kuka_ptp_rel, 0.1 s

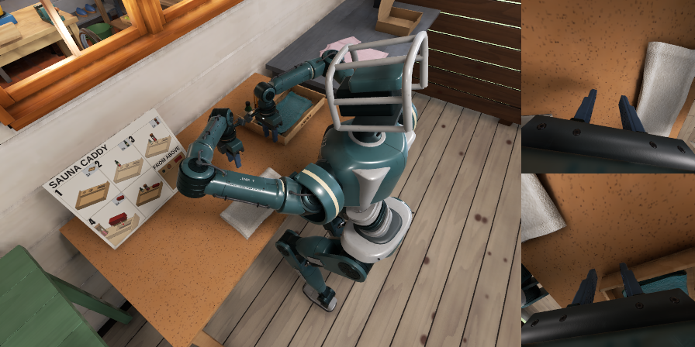R joints 102 14 -95 93 107 -89 -8, 405 5 70, -11 0 -99, 99 -6 -11, 41. L joints 122 44 -121 108 115 -81 -40, 413 203 75, -11 0 -99, -99 8 11, 41. Torso joints 250. Base. Camera -178 596 883, 46 -41 -79, -71 -70 -5

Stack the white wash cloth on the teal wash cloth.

R: PTP_REL {A1 -0.53, A2 -1.42, A3 -0.06, A4 -0.74, A5 -0.13, A6 0.29, A7 0.78}
L: PTP_REL {A1 0.04, A2 0.08, A3 -0.06, A4 0.11, A5 -0.08, A6 -0.08, A7 0.01}
